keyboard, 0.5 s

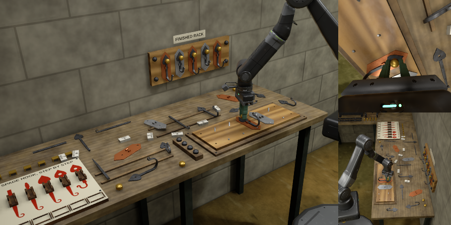R 301 724 1444, 0 100 0, -15 0 99, 24. Base. Camera 1572, -2 43 90, 100 5 0

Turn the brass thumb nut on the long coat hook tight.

> r1 e3 z15
